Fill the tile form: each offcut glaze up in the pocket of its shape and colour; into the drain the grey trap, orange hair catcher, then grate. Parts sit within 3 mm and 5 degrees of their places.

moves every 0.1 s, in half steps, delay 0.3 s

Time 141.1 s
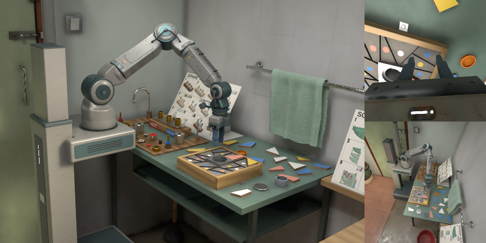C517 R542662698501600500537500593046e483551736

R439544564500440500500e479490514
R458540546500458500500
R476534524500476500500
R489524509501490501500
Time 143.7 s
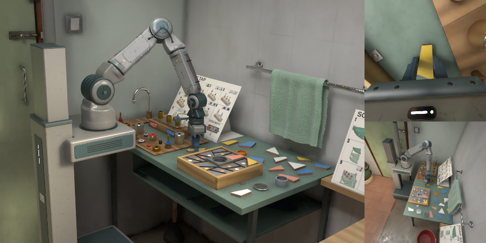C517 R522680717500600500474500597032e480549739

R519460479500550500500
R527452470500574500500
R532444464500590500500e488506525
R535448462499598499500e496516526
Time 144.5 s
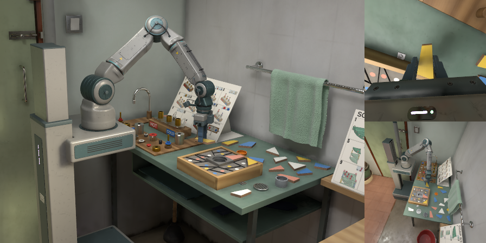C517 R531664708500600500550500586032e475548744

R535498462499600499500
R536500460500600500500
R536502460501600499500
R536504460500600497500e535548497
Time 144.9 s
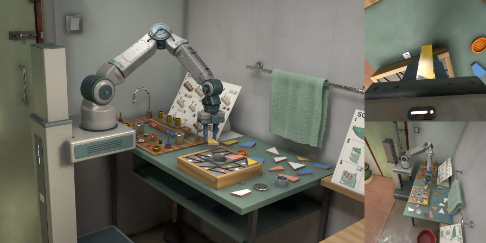C517 R540661699500600500598500521032e482558746

R534504463499596499500e534550496
R531504469500584500500e529544492
R526506472500570500500
R516512482500548497500
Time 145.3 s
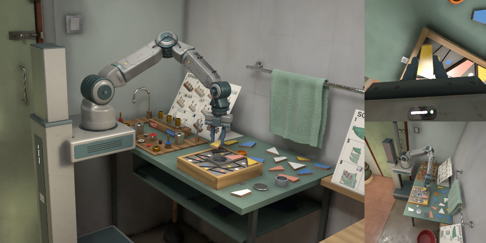C517 R546662691500600500591500458032e488565745

R509518490499528499500
hold
R501504499500502500500
hold
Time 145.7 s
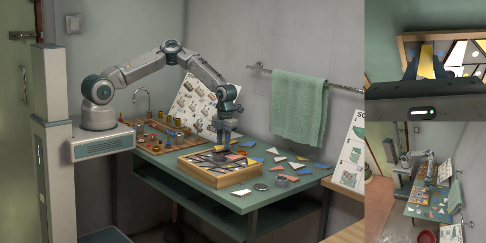C517 R551664687500600500563500422032e493574743

hold
R500504500
R500510500
R500514500
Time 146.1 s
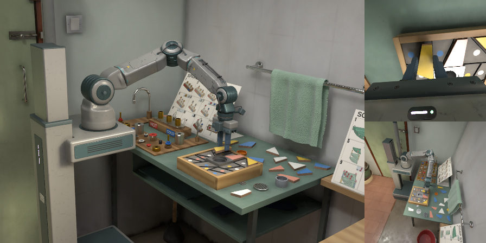C517 R552665686500600500562500421032e494574743

R500514500
R500514500
R500512500
hold
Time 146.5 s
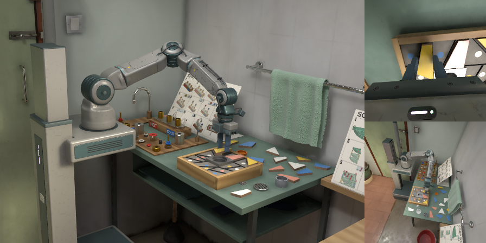C517 R552667686500600500562500421032e494575743

R500502500
hold
hold
R500500500500500500510
R500500500500500500506
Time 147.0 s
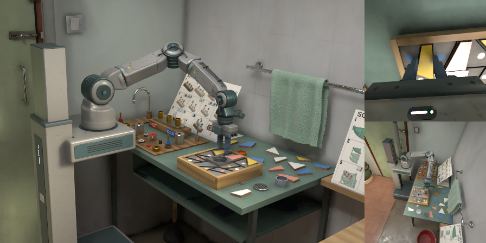C517 R552669686500600500562500421032e495576743

hold
hold
R500494500
R500482500
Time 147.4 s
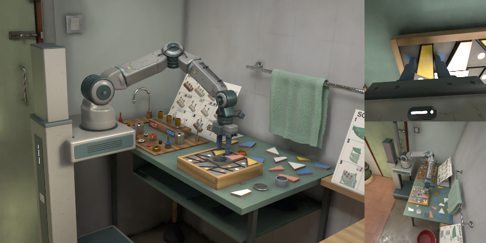C517 R552669686500600500562500421038e495576743

R513472504500494500500
R537468510500484500500
R567474518500472500540e516514482
R598484527500458500540e528530469
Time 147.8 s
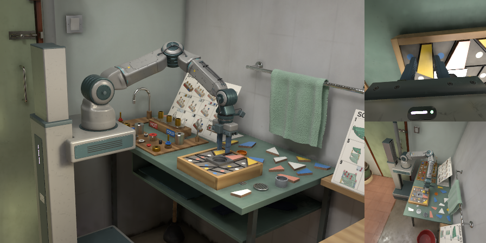C517 R552667686500600500562500422038e494575743

R612502532500452500533e539546454
R613524530500452500500e545564444
R598544527501456499500
R579554523501464499500
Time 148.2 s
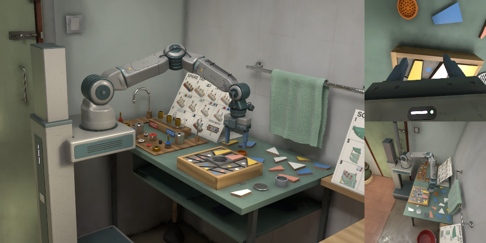C517 R568662691500600500579500439079e497578739

R554548514501478499500
R530538508501488499500
R513526504
hold
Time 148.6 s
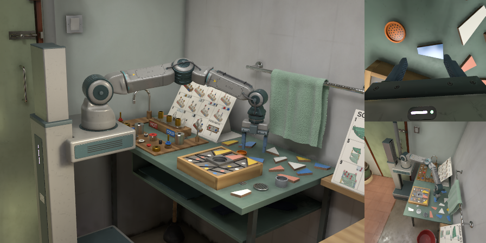C517 R587671697499600500593500464079e506591727

hold
hold
hold
hold
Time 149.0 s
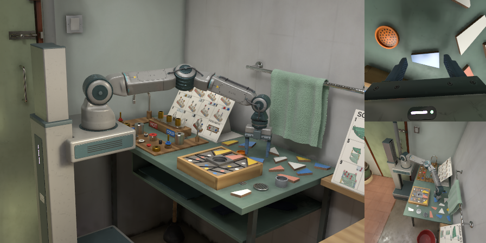C517 R590675697500600500594500467079e508597723

R499512501500498500500
R500522503500496500500
R500524503
R500516500
R500510500
R500504500500500500497
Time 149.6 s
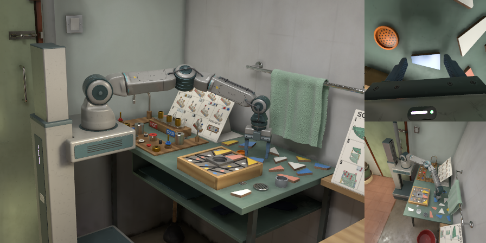C517 R590678698500600500595500469079e508599723

hold
R500500500500500500497
hold
R500500500500500500497
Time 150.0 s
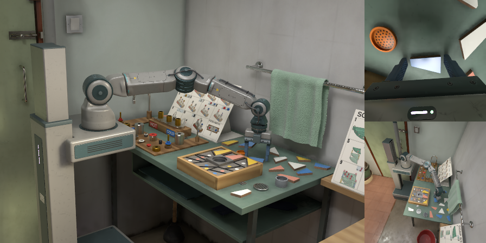C517 R590680698500600500595500469076e509600722

hold
R500500500500500500497
R500500500
R500500500500500500497
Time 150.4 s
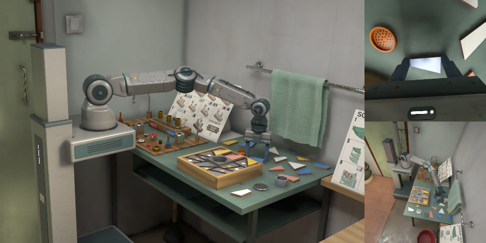C517 R590680698500600500595500469070e509600722

hold
R500500500500500500497
hold
R500496500
R500486500
R496472499500496500500
R480456490500482500500
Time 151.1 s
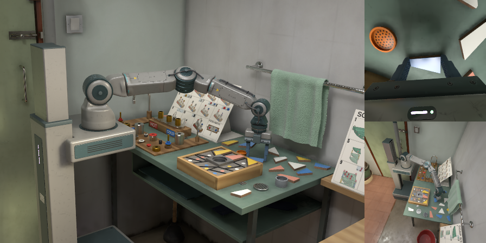C517 R590680698500600500595500469066e509600722

R459444479500466500500
R436432469500450500500e472420540
R420428463499436501500
R409448458499424501500
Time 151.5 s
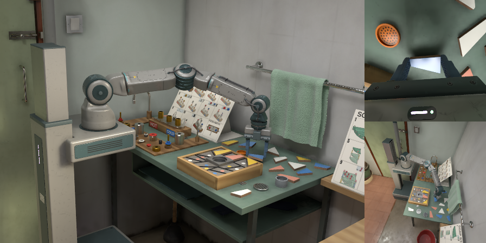C517 R588675697500600500597500474066e508595724

R403478452499420501500
R410498456499426501500
R426504465499438501500e479454497
R452512478499460501500
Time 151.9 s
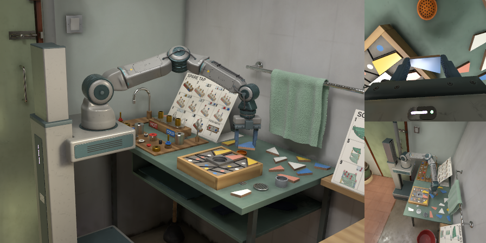C517 R573662689501600500598499519066e501576731

R475518488499480501500
R491514495499492501500
hold
R499500499
